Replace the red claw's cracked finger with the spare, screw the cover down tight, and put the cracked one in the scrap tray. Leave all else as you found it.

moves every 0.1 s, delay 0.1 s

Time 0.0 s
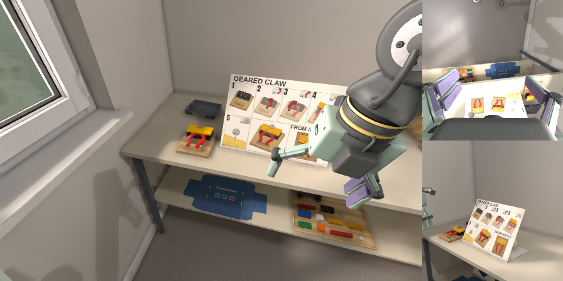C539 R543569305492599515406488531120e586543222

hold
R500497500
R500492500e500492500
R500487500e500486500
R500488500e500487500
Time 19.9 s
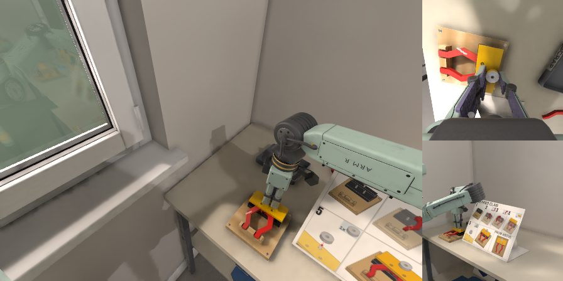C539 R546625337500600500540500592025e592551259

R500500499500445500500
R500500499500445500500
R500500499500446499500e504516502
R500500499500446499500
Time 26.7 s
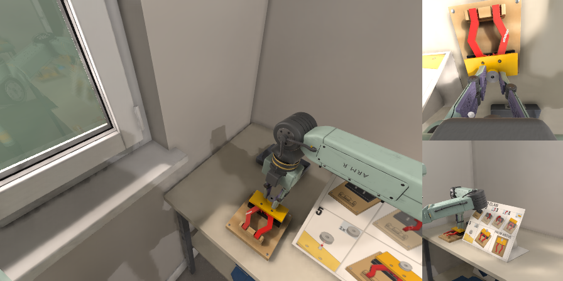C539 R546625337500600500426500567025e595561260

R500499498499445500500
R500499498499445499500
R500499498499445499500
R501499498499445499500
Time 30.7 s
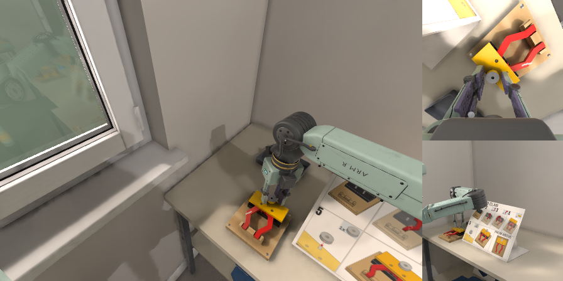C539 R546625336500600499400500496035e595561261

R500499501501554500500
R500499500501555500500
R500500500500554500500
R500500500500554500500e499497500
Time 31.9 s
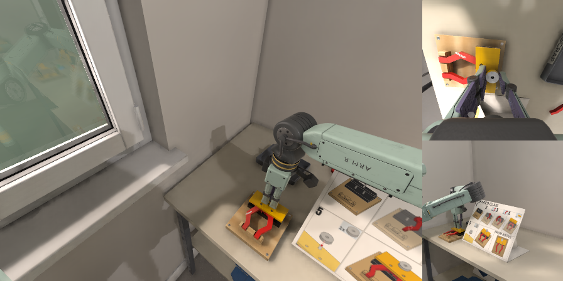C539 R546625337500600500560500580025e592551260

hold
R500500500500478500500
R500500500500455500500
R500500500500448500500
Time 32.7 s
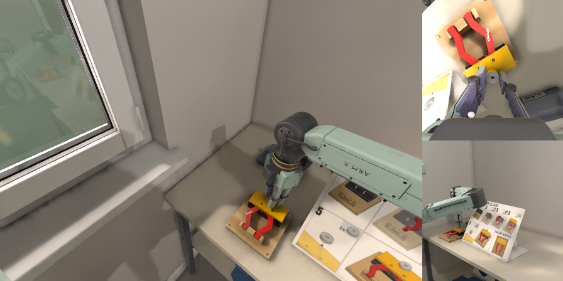C539 R546624337499600500460500592025e594559260

R500499500500448500500
R500499500500448500500
R500499500500448500500
R500499500500446500500e502513502
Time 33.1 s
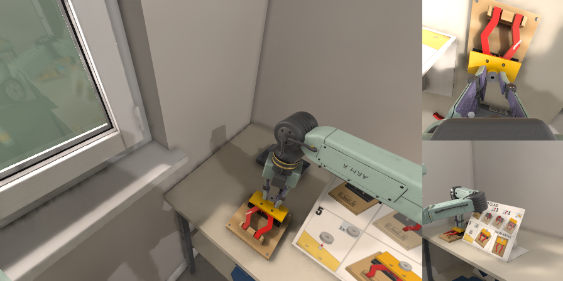C539 R546624337499600499403500525025e596565261

R500499500501448500500
R500498500501446500500
R500498501500447499500
R500498501500448499500
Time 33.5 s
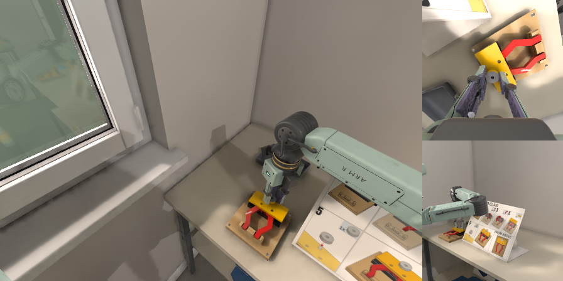C539 R546624336500600500410499456025e596569261

R500498501501447500500e501511501
R500498501501446500500
R500498501501447500500
R500498501501447500500
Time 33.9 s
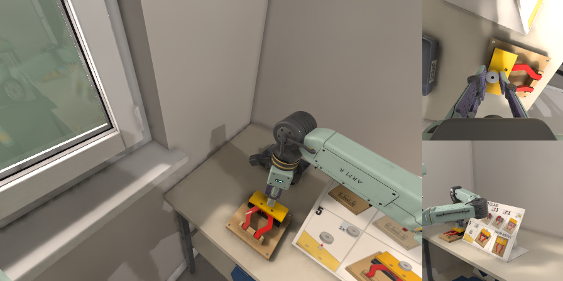C539 R546624336500600499469499405025e596574263

R500499500500447500500
R500500500500446500500e500494498
R500500500500447500500
R500499500500448500500
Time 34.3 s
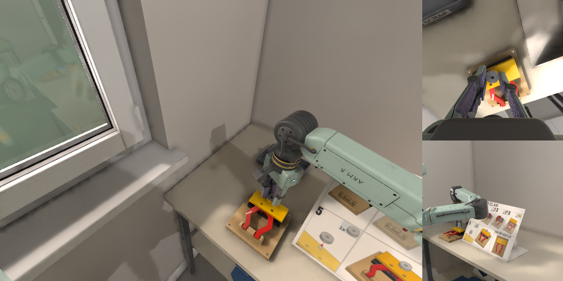C539 R546623337500600500548500413025e596574263

R500500500500451500500
R500500501500470500500
R500500500
hold
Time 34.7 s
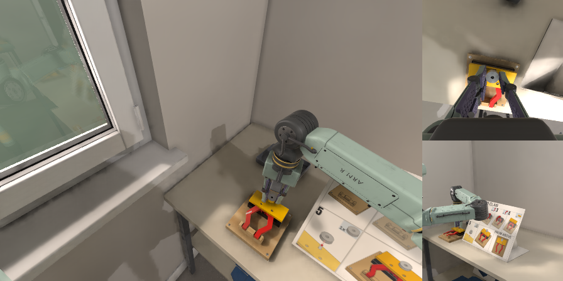C539 R546623337500600500588500453025e596576263

hold
R500492500
R499486501e499481499
R494486507e496471506
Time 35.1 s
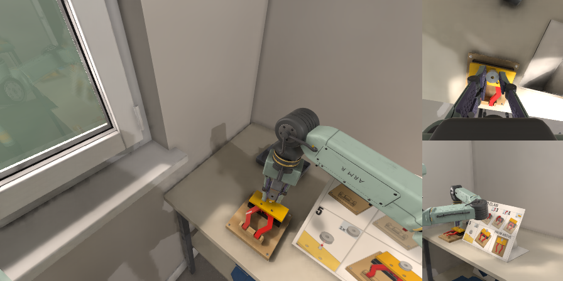C539 R546621337500600500588501452025e596575263

R487491514500502500500e493479518
R479498523500504500500
R472503531501505500500
R471507532501505500500
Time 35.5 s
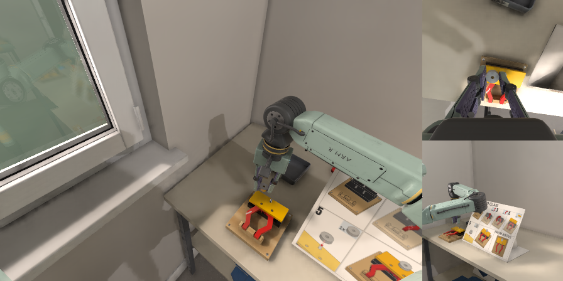C539 R539618345500600500586500449025e594567271

R472511531501504500500
R479517523501503500500
R488521513501502500500
R494524507
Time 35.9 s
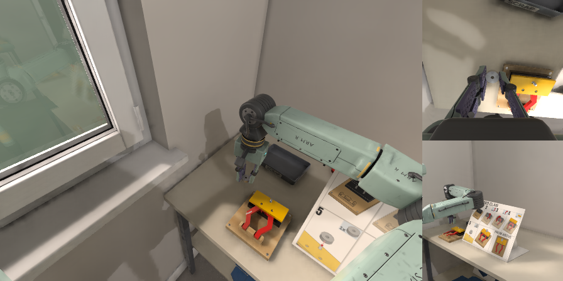C539 R528625356500600500583500444025e588567287

R498526503
R499526500
R500522499500500500517
R500512500
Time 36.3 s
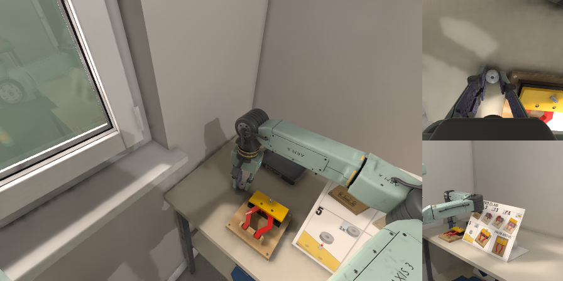C539 R527636357500600500583500444025e587573289

hold
hold
hold
hold
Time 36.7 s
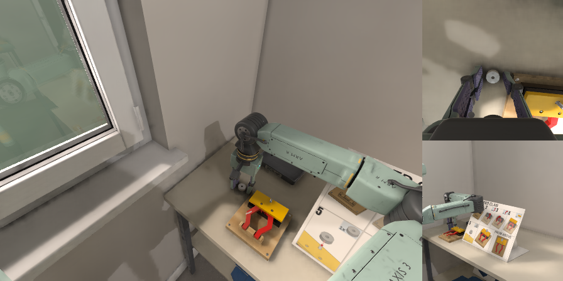C539 R527638357500600500583500444042e587574289

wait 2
R500489500
R501477499
R501472498501501500500
R502472496501501499540
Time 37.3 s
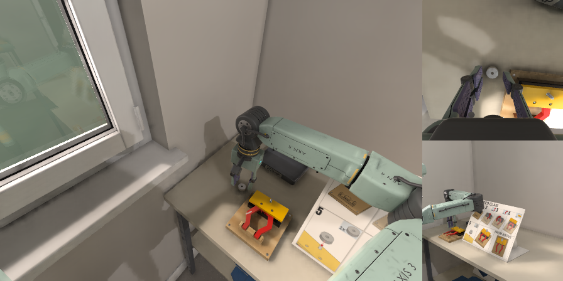C539 R528631357500600501583500444042e587571289

R506473490503501498540
R510476482506502498540
R516482472509504497540
R520488466511504496540
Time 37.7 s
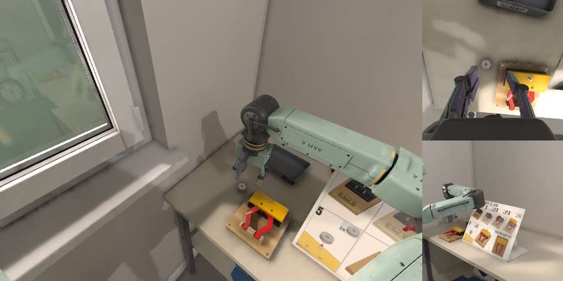C539 R531619351503600508581502441061e589565282

R522491463511504496540
R521492463511504496540e513504442
R517494469510504497537
R512496478507503498500
